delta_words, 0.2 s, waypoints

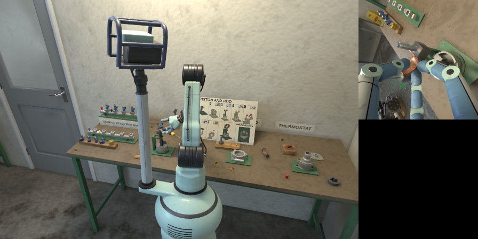R -131 828 1359, -75 62 21, 60 78 -17, 13, tips 0 -23 146, 9 2 146, -10 2 146. Base. Camera 996, -2 49 87, 100 3 0

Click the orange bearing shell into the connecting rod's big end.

R right 1 open 6t500495501i504501501m500504500 B500500500
